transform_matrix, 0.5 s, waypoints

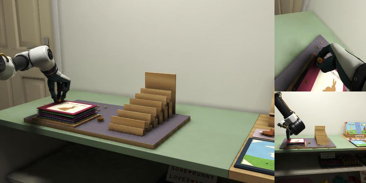R 368 -378 79, 0 1 -100, 99 -14 0, 14, tips 16 34 123, 24 62 125, 6 65 125, -10 42 56, -22 42 51. Base. Camera -794 -989 400, 95 21 -23, 21 -98 -1
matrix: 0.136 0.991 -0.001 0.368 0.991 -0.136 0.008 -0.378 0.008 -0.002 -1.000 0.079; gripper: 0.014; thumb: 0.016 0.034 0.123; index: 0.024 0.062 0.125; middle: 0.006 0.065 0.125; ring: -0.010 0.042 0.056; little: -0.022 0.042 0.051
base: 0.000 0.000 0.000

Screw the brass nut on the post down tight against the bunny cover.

matrix: 0.944 0.329 0.001 0.370 0.329 -0.944 0.004 -0.378 0.003 -0.004 -1.000 0.079; gripper: 0.001; thumb: 0.015 0.040 0.121; index: 0.023 0.058 0.124; middle: 0.006 0.057 0.123; ring: -0.010 0.044 0.055; little: -0.021 0.040 0.053
base: -0.001 -0.001 0.000
